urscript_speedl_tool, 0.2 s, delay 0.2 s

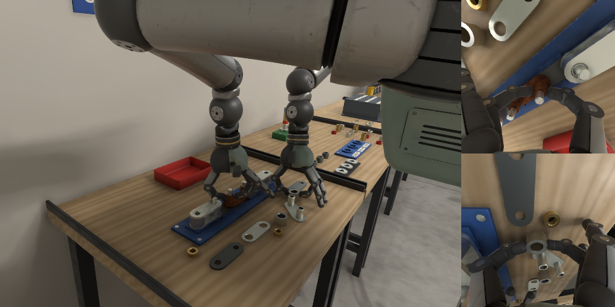R 204 403 742, 3 97 -24, 87 -14 -47, 25, tips 0 -24 129, 23 77 145, 0 19 130, -23 78 145. L 23 383 672, 11 99 1, -98 11 -13, 19, tips 0 22 130, 23 -102 129, 0 -15 131, -23 -100 132. Base. Camera 415, 2 36 93, 100 -6 0

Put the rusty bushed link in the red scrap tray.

speedl(in_tool([0.000, 0.000, 0.000, 0.00, 0.00, 0.00]), a=5) # right
rq_move(233) # right
set_thumb([0.000, 0.000, 0.000]) # right
set_index([0.000, 0.000, 0.000]) # right
set_middle([0.000, 0.000, 0.000]) # right
set_ring([0.000, 0.000, 0.000]) # right
speedl(in_tool([0.000, 0.000, 0.000, 0.00, 0.00, 0.00]), a=5) # left
rq_move(255) # left
set_thumb([0.000, -0.051, -0.035]) # left
set_index([0.000, 0.015, 0.017]) # left
set_middle([0.000, 0.071, -0.062]) # left
set_ring([0.000, 0.014, 0.016]) # left
set_base([0.000, 0.000, 0.00])
